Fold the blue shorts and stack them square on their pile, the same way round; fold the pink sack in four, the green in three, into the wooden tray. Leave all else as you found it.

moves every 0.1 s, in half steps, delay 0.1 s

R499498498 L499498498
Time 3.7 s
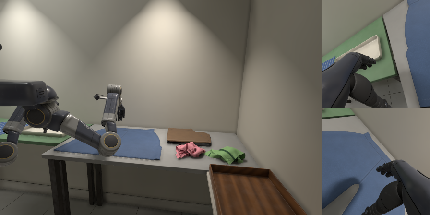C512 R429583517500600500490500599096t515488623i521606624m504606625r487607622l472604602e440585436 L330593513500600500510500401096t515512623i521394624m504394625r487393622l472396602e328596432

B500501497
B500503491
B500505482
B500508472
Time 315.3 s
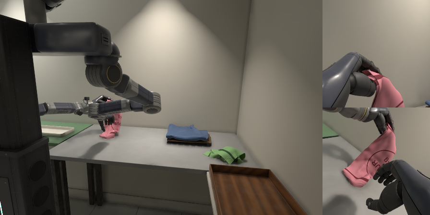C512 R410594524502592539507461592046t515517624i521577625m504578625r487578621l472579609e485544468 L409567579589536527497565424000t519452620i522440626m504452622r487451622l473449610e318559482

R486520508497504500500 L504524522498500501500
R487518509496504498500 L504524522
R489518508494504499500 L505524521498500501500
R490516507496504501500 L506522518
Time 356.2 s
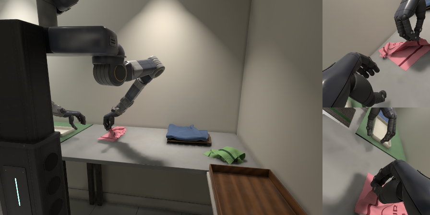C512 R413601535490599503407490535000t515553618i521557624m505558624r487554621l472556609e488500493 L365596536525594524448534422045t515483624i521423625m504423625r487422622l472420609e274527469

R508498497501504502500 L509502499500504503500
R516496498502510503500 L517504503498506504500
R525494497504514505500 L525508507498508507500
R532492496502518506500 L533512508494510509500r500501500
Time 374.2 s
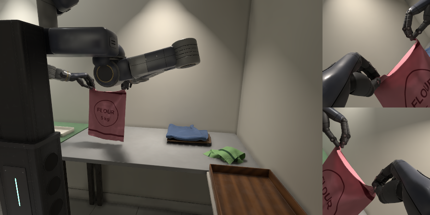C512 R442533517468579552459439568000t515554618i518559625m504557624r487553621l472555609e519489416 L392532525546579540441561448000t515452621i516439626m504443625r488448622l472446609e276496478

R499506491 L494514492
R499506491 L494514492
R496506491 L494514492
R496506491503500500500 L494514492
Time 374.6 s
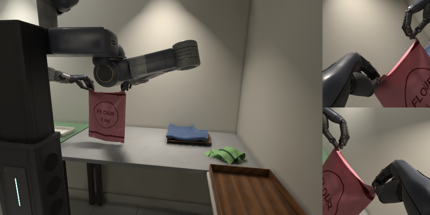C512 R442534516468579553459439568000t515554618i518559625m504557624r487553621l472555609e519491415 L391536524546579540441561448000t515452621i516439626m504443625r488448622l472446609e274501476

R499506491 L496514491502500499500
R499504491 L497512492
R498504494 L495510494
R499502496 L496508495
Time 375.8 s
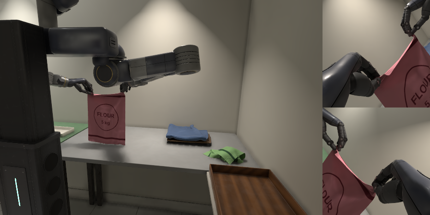C512 R441536514468578553460438567000t515554618i518559625m504557624r487553621l472555609e519495413 L390540522546579541441562448000t515452621i516439626m504443625r488448622l472446609e273508474

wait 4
R500502500 L500504500
R501508504499498498500 L501508504
R501514512 L503512510500502500500
R501516514 L503516515
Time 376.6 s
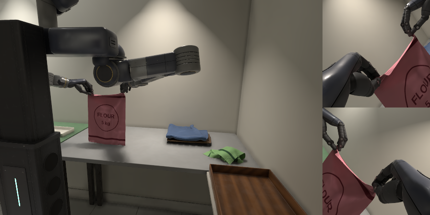C512 R442538516468579553458438567000t515554618i518559625m504557624r487553621l472555609e520495415 L390541523547579540441562448000t515452621i516439626m504443625r488448622l472446609e274509474

R504516522 L504518522
R504516526 L503516528
R505516531 L504516532
R504516532 L504516532e511502522
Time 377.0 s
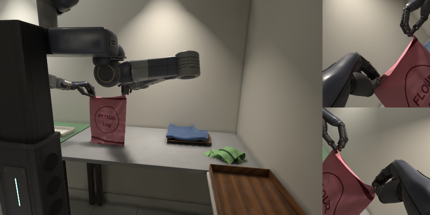C512 R443542523468579553459438567000t515554618i518559625m504557624r487553621l472555609e521500422 L391546531547579540441562448000t515452621i516439626m504443625r488448622l472446609e275513478

R505518531 L505518531e511506522
R506520528 L506520528e511516519
R504522526 L503522525e509522513
R503524525 L503524525e511528512
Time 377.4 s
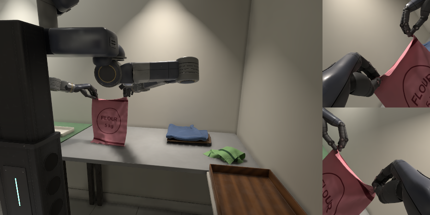C512 R444546529468579553459438567000t515554618i518559625m504557624r487553621l472555609e522505428 L392550536547579540440562448000t515452621i516439626m504443625r488448622l472446609e277516482

R503524525 L503524525e511526512
R503524525 L503526525e511524512
R503526525 L503526525e510524510
R502526523 L503526525e513524511
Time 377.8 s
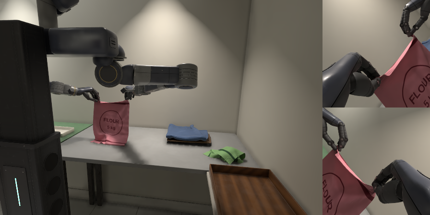C512 R444552535468579553459438567000t515554618i518559625m504557624r487553621l472555609e522511434 L393556543547579540441562448000t515452621i516439626m504443625r488448622l472446609e280521484

R504526522 L503526525e513524511
R505526524 L502526523e513528508
R505526524 L504526522
R504526522 L504526522
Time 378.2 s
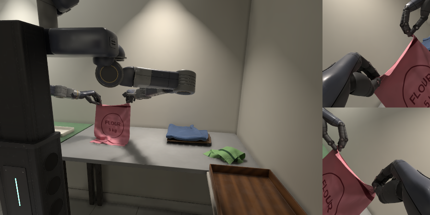C512 R445558540468579553459438567000t515554618i518559625m504557624r487553621l472555609e521517438 L394562548547579540440562449000t515452621i516439626m504443625r488448622l472446609e282527486

R504526522 L502526523
R503526525 L503526525
R503526525 L503526525
R504526522 L502526523
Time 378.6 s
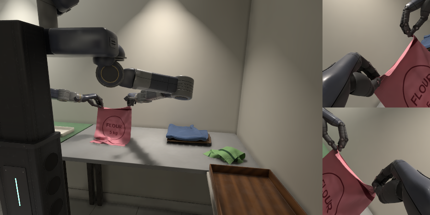C512 R446565547468579553458438567000t515554618i518559625m504557624r487553621l472555609e520523442 L395569555547579540440562448000t515452621i516439626m504443625r488448622l472446609e285532487

R504526522 L502526523
R504526522 L504526522
R502526523 L504528522
R502528523 L502528523
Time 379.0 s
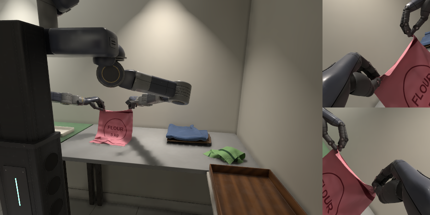C512 R447571552468579553458438567000t515554618i518559625m504557624r487553621l472555609e518529445 L396575560547579540440562448000t515452621i516439626m504443625r488448622l472446609e289537489

R505528524 L502526523
R504526522 L504526522
R503522518 L504522519
R503518515e488522511 L502518516
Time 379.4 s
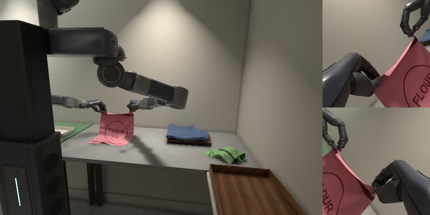C512 R448577557468579553458438567000t515554618i518559625m504557624r487553621l472555609e515534449 L397581565547579540440562449000t515452621i516439626m504443625r488448622l472446609e292542490

R501512512e490518510 L500514510
R500508507e493512508 L500510507
Re496506505
hold
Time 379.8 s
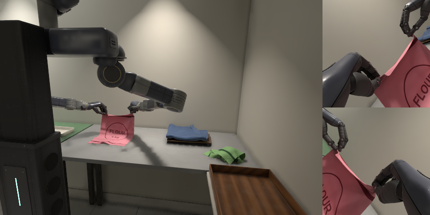C512 R448579559468579553459438567000t515554618i518559625m504557624r487553621l472555609e513537450 L397583567547579540440562449000t515452621i516439626m504443625r488448622l472446609e294543490

R500498497
hold
R499500498
hold
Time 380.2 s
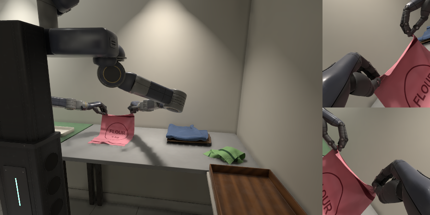C512 R448579559468579553459438567000t515554618i518559625m504557624r487553621l472555609e513537450 L397583567547579540441562449000t515452621i516439626m504443625r488448622l472446609e294543490

hold
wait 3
R501498502 L500498500
R502498506 L501498504
R501498512 L501498512
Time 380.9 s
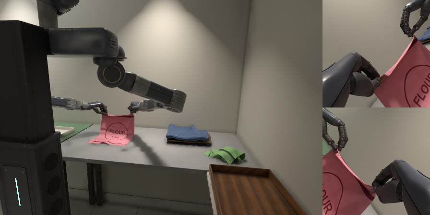C512 R448579560468579553459438567000t515554618i518559625m504557624r487553621l472555609e513537450 L397583568547579540441562449000t515452621i516439626m504443625r488448622l472446609e294543491

R502498516 L501500514
R504498519 L503500518
R504498522 L504498519
R502500523500502500500 L503498520
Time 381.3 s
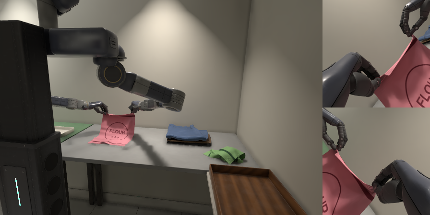C512 R449579564468579553458438567000t515554618i518559625m504557624r487553621l472555609e512537454 L398583572547579540440562449000t515452621i516439626m504443625r488448622l472446609e296542494

R505500524 L503498520
R505498524 L501498522
R505498524 L502498523500498500500
R503498525 L504498522
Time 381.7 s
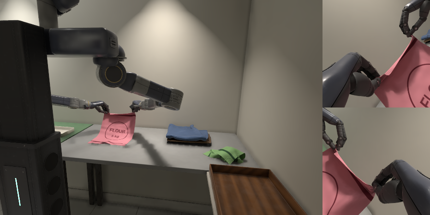C512 R450579570468579553459439567000t515554618i518559625m504557624r487553621l472555609e510536459 L398583577546579540441562448000t515452621i516439626m504443625r488448622l472446609e299541497

R503498525 L503498520
R503498525 L501498522
R505498524 L503498520
R505498524 L503498520
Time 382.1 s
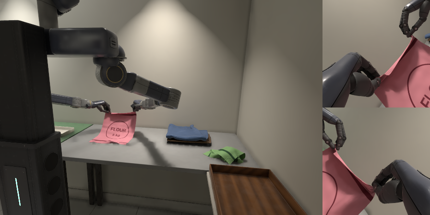C512 R451579577468579553459438567000t515554618i518559625m504557624r487553621l472555609e508536463 L399583583546579540441561448000t515452621i516439626m504443625r488448622l472446609e301540500

R504498522 L503498520
R504498519 L501498519
R502498516 L503498515
R502498513 L500498510
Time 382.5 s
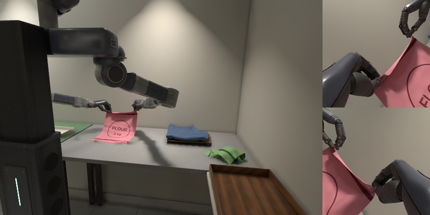C512 R452579581468579553459439567000t515554618i518559625m504557624r487553621l472555609e506536467 L400583587546579541441562448000t515452621i516439626m504443625r488448622l472446609e304539503

R500498507 L499498506
R501498502 L500498503
hold
hold
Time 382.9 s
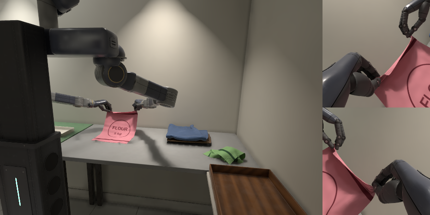C512 R452579582468579553459438567000t515554618i518559625m504557624r487553621l472555609e505536468 L400583588546579541441562448000t515452621i516439626m504443625r488448622l472446609e305539503

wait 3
R499500491498502501500 L498500494
R497500485 L500502490500502500500
R497502480500502500500 L501502487
R496504474 L500504483500504500500
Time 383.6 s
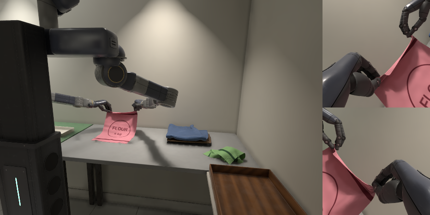C512 R452580581468579553460439568000t515554618i518559625m504557624r487553621l472555609e507536466 L400583587547579540440562448000t515452621i516439626m504443625r488448622l472446609e304539503

R492506466500504500500 L501508477
R493508463 L500510473501504502500
R493512460 L496512471
R493512460 L495512469
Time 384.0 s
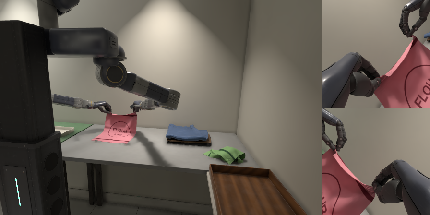C512 R451581574470579553462439569000t515554618i518559625m504557624r487553621l472555609e509539460 L400585582547579539439561450000t515452621i516439626m504443625r488448622l472446609e302541500

R492516461 L494514468
R493516463 L494516468
R494518465 L494518468
R492520466 L495520469
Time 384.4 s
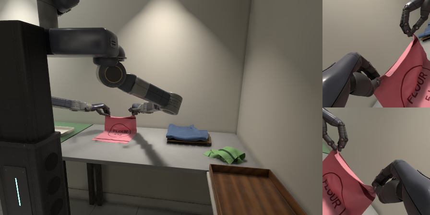C512 R449586565470579553462439569000t515554618i518559625m504557624r487553621l472555609e509543453 L399589575547579539439561450000t515452621i516439626m504443625r488448622l472446609e300546494

R491524467 L493522470
R495524469 L495522469
R495526469 L494524472
R493528470 L494526475
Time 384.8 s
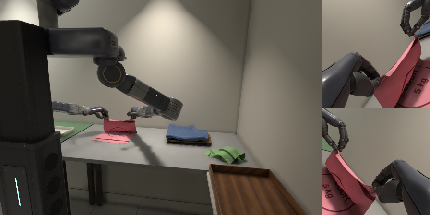C512 R448590559470579553462439569000t515554618i518559625m504557624r487553621l472555609e508548446 L398594569547579539439561450000t515452621i516439626m504443625r488448622l472446609e299551488

R493528470 L496526474
R494528472 L494526472
R494530472 L494526472
R493528470 L494526475
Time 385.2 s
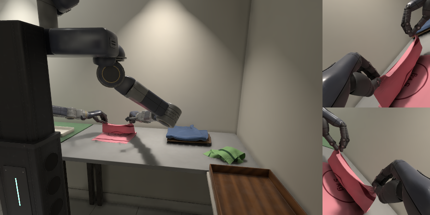C512 R447598552470579553462439569000t515554618i518559625m504557624r487553621l472555609e505554440 L397601563547579539439561450000t515452621i516439626m504443625r488448622l472446609e299557482

R493528470 L494526475
R493528470 L494526475
R494528472 L494524475
R493526470 L494524475
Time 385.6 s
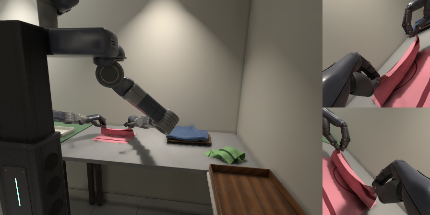C512 R446604547470579553462439569000t515554618i518559625m504557624r487553621l472555609e502559433 L396606558547579539439561450000t515452621i516439626m504443625r488448622l472446609e299561476

R495526469e474524467 L496524474
R493526470e472524468 L494522475
R494524475e481516477 L493520478
R496520478e487510482 L494516482
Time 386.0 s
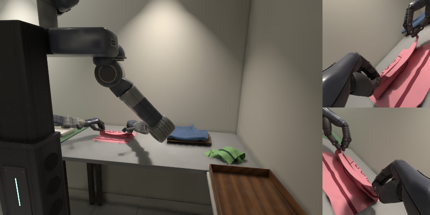C512 R444609541470579553462439569000t515554618i518559625m504557624r487553621l472555609e496564426 L395611553547579539439561450000t515452621i516439626m504443625r488448622l472446609e300565469

R498514484e491508487 L498512487
R497510490e494504492 L499508491
Re498502497
R499500496
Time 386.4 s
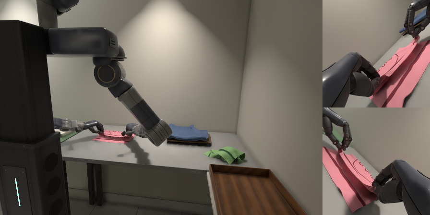C512 R444613538470579553462439569000t515554618i518559625m504557624r487553621l472555609e494565424 L394614551547579539439561450000t515452621i516439626m504443625r488448622l472446609e301566467

L499498498
hold
hold
R498500497 L499500496
R498500494 L498500494
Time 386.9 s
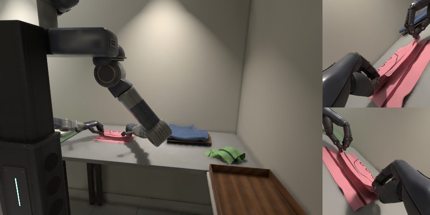C512 R444613537470579553462439569000t515554618i518559625m504557624r487553621l472555609e494565424 L394614551547579539439561450000t515452621i516439626m504443625r488448622l472446609e301566467

R499502491 L499500491
R497502490 L497502490
R496504488 L498504487499500498500
R497506485 L498504487
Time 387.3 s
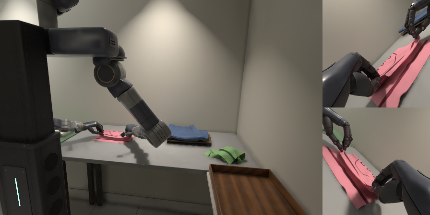C512 R443614536470579553462439569000t515554618i518559625m504557624r487553621l472555609e494566422 L394614549547579539439561450000t515452621i516439626m504443625r488448622l472446609e301566465

R498506484502502499500 L498504487
R495504484 L497504485500502500500
R497504485 L498502487
R498504487 L497502490
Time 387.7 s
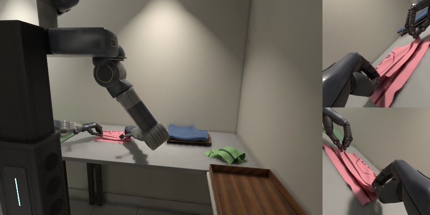C512 R443615533471579554462438569000t515554618i518559625m504557624r487553621l472555609e491567418 L393615546548579539439561450000t515452621i516439626m504443625r488448622l472446609e300567463

R499504491 L499502491
R498502494 L500502493
hold
hold
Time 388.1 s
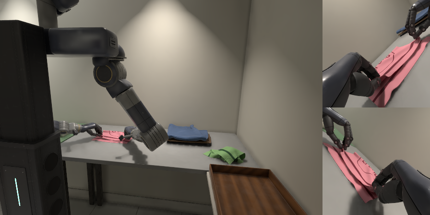C512 R442616531470579554462438569000t515554618i518559625m504557624r487553621l472555609e491567417 L393616545548579538439561450000t515452621i516439626m504443625r488448622l472446609e300567462

L499498498
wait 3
R499500496 L498500497
R498500494 L495500494
R497500492 L495500494
R496500491 L494500492
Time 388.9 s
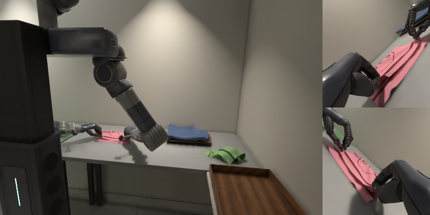C512 R442616531470579554462439569000t515554618i518559625m504557624r487553621l472555609e490567416 L392616544548579538439561450000t515452621i516439626m504443625r488448622l472446609e300567461

R496500491 L494502492
R494500492 L494502492
R497502492500498500500 L497500492
R498500494 L496500495
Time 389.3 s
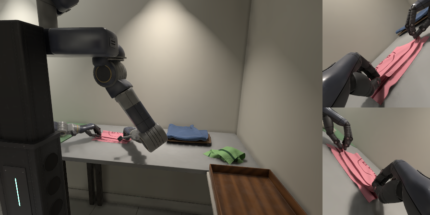C512 R441616529470579554461438569000t515554618i518559625m504557624r487553621l472555609e490567415 L391616543548579538439561450000t515452621i516439626m504443625r488448622l472446609e299567460

R499500496 L496500495
hold
hold
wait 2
L499498498502498499500
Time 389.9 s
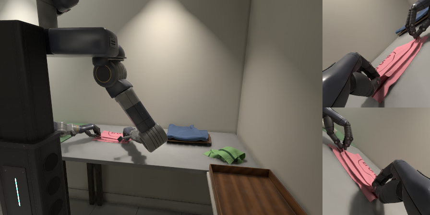C512 R441616529470579554461438569000t515554618i518559625m504557624r487553621l472555609e490567415 L391617543548579538439561450000t515452621i516439626m504443625r488448622l472446609e299567459

Rt504515492i502481492m501493497 Lt504477487i504523491m501509496
Rt502503499i502488496m500496499r500502500l500502500 Lt502490496i504516495m501506498r499498500l500497500
R500496497t500486505i501497499m500501500r500506500l500506500 L499496498t499508502i502505498m500499500r499493500l500495500
Rt500481506i501501500m500503501r500507500l500507500 Lt497513503i498501499m500497500r500492500l500495500
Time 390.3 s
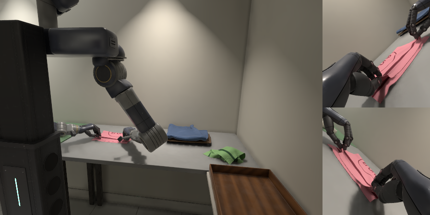C512 R441616529470579554461438569000t515553619i520558625m504556624r487554621l472556609e490567415 L391616543548578539440562450000t518453621i522439626m504443625r487447622l472445609e299567458

R499496498t500478506i501503500m500506501r500507500l500506500 L502496499t497516503i499499499m500495500r500493500l500494500
Rt500488503r500504500 L502496499t498512502l500494500
Ri500503500m500503500r500503500l500503500 L499496498t500505501i500497500m500497500r500497500l500495500
Rt500499500i500502500
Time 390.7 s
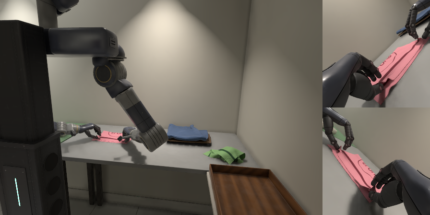C512 R441616529470579554461439569015t515532625i521561625m504562625r487562621l472563609e490567415 L391616543548578539439562450015t515469625i521439625m504438625r487438622l472437609e299567458

hold
hold
R500498497498502501500 L498498497500500503500
R501498494497502500500 L496498495498500504500
R503498490495500496500 L494500492496500505500
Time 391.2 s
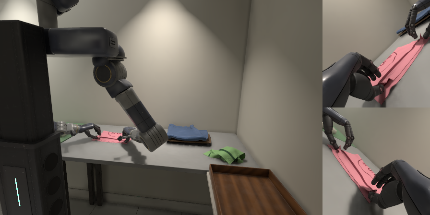C512 R441616529470579553462439570016t515531625i521562625m504562625r487563621l472565609e491566415 L391615542547579539439561450016t515469625i521438625m504438625r487437622l472435609e298566459

R505500489492500496500 L491500491495500506500
R506500488488500494500 L487498489491500509500l500499500
R507500485485498493500 L485500486489500513500
R507500482485498493500i500501500m500501500 L484498485491500514500i500499500m500499500
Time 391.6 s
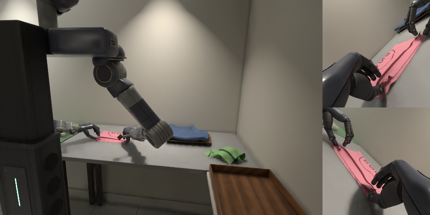C512 R442616526473584547459446574016t515531625i521562625m504562625r487563621l472565609e500560418 L388616540542584535435555447016t515469625i521438625m504438625r487437622l472435609e293560463

R507498482487500492500 L484498485489500513500
R509496481486500491500t500499500i500501500m500501500r500501500l500501500 L482496486489502513500t500501499i500499500r500499500l500499500
R509494481483498490500 L481496484489502515500
R507494482486496491500t500498500i500501500m500501500r500502500l500502500 L482494486491504514500i500499500m500499500r500498500
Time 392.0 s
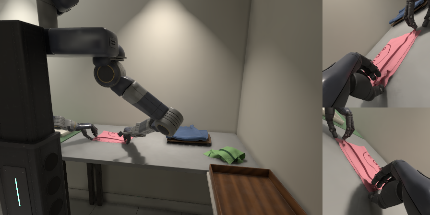C512 R445616522479590537456457579018t515531625i521563625m504563625r487564621l472566609e510548426 L384616537533590527430543443018t515470624i521437625m504437625r487436622l472434609e287550472

R508494484488494494500r500501500 L485494486491506511500t500501500
R507494485491494494500t500498500i500502500m500502500r500502500 L485492486493504508500t500502500i500498500m500498500r500498500l500498500
R506488488494496495500l500501500 L488490487496504505500
R506484488496496498500t500498500i500502500m500502500r500502500l500502500 L489484491498506504500t500502500i500498500m500498500l500498500
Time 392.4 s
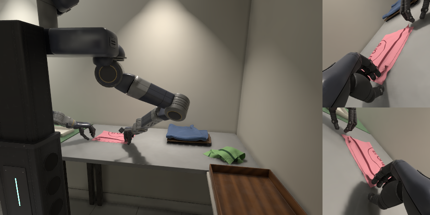C512 R447614519483594528451467580022t515528625i521565625m504565625r487566621l472567609e516538434 L380614534527594521425534443022t515471624i521435625m504435625r487434622l472432609e284540479

R503478488497494500500 L491480491498506504500r500499500
R503478490499494498500i500501500m500501500 L492478493498506504500t500501500i500499500m500499500r500499500l500499500
R501478494499494498500i500501500 L494478495498506501500i500499500m500499500
R502482496t500499500m500501500r500501500l500501500 L495480496t500501500r500499500l500499500
